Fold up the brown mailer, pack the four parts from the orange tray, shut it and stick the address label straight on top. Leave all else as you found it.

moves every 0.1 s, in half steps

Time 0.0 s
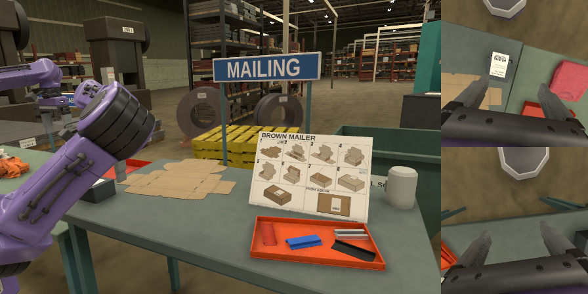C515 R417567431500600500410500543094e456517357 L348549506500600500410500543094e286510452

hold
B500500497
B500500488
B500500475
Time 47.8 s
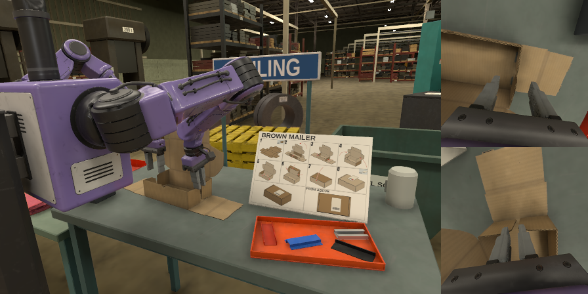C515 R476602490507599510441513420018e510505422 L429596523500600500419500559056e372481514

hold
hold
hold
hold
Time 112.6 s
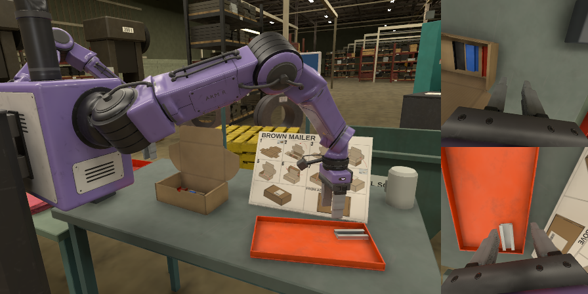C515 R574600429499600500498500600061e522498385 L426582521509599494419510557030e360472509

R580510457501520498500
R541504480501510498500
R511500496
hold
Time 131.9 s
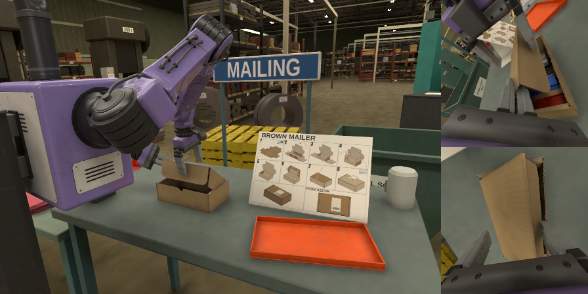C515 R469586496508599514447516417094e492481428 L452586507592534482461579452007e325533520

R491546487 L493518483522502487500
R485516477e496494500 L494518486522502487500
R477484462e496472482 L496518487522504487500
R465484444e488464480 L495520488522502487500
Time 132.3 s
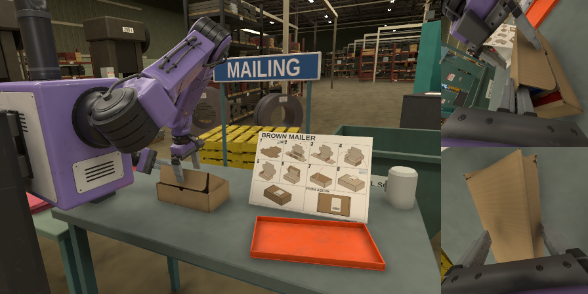C515 R466590492508599514448516416094e492481428 L451589505595529486468587463007e320543514

R458508436 L495520488522502487500
R465522449 L496516491518502491500
R482516473
hold
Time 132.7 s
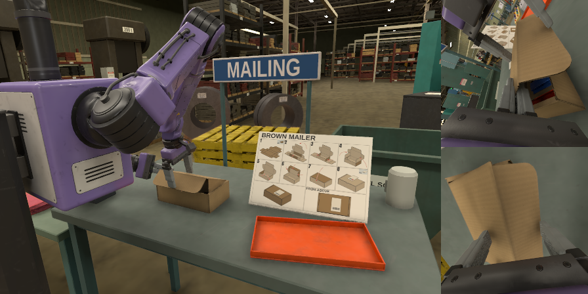C515 R460592484509598515448517416094e488477427 L450591504596524488474593473007e318550510

hold
hold
R504474506 L501496498493502505500
R507450517 L502490501487502509500
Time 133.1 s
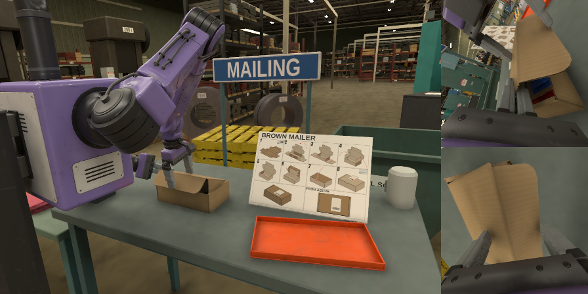C515 R460591484509599514448517416094e488477427 L450591504596524488473592472007e318550510

R511438537 L504482504479502514500
R511450550500502500500 L505480507477500515500
R510482547 L504484506482500513500
R509512536
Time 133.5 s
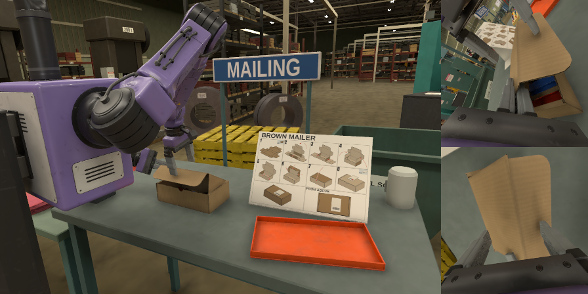C515 R462582491509599514447517417094e489476426 L451588505594530484466585460007e321540516

R512530526e504530522
R514530525e507532521
R519524530
R521518530
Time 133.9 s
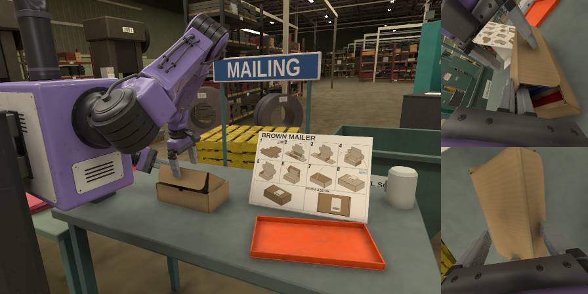C515 R464587495509599514447516417094e490481429 L451588505594531484465585460007e322539516

R515512523
hold
hold
hold
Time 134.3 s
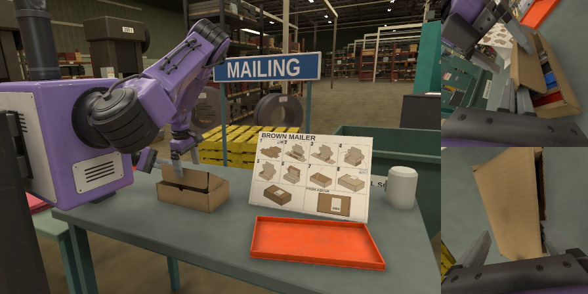C515 R466588498508599513447516417094e491483430 L451588506594531484465585460007e322539516

R499512497504498497500 L499508493512502495500
R495524493 L496516489522502487500
R491536487503496499500 L494526486531502482500
R491538487 L494528486531502482500
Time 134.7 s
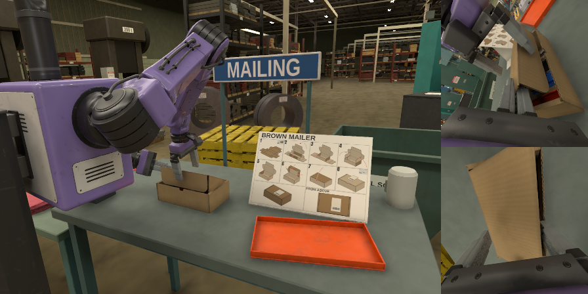C515 R465590497509599514448516416094e490484431 L451590505595527486470589466007e319547512

R494526490 L495522488524502488500
hold
hold
R502500501
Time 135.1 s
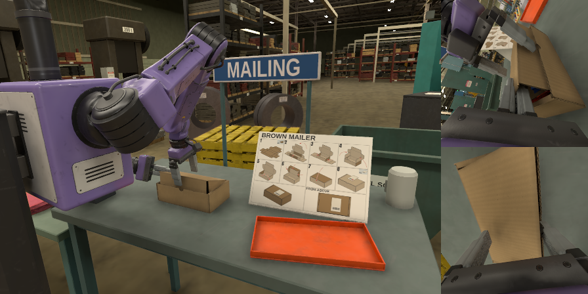C515 R464595495508599514449517416094e490484432 L450593504597522490477595478007e317553507

hold
R500498500
R496492491
R487484478
R476476459
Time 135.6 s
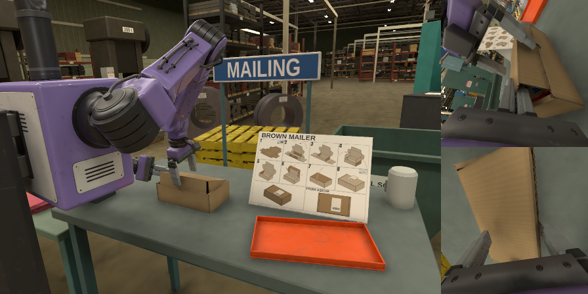C515 R463594494508599515449517416094e489483432 L450593504597522489477595478007e317554507

R470476445e489462477
R483490445e495470479
R498506454500502500500e501484485
R508512470e501494494 L499502497
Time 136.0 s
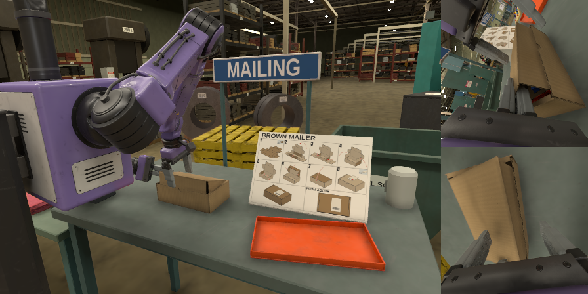C515 R460592484509598515449518416094e488477428 L450593504597522489477595478007e317554507

Re501500498 L501502498502500501527
L500496500
L502490501
hold
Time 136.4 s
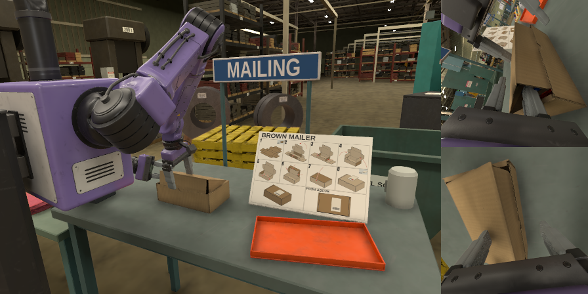C515 R460592483509598515448517416094e488477428 L450592504597522490476595478034e317553507

L498492504
L476492517
L451488531
L428486545
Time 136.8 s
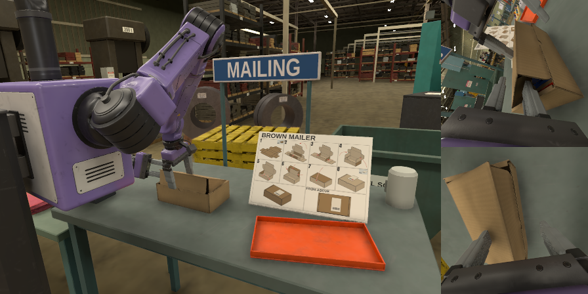C515 R461592483509598515448518416094e488477427 L447591506597522490476595479034e314550507

R498504499 L428486545
R497514496 L448490532
R495526493
R496538491
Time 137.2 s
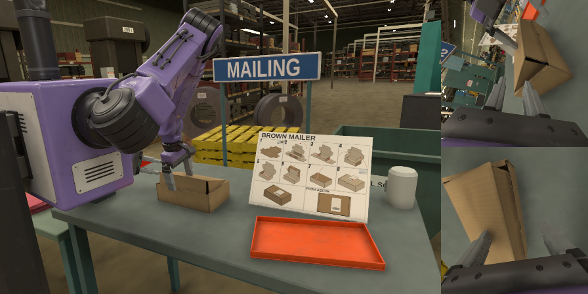C515 R460595483509598516448518416094e487477428 L437589512597522490476595479034e307543505

R495542493
R498542495
R499538497
R501528498e500518513
